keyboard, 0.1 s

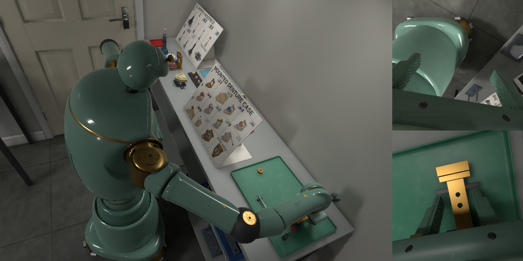R 535 862 408, 34 93 15, 41 0 -91, 46. L -262 1094 958, 2 96 -27, 81 15 57, 110. Base. Camera 1744, 8 72 68, 99 -11 0

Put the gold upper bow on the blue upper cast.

R> x34
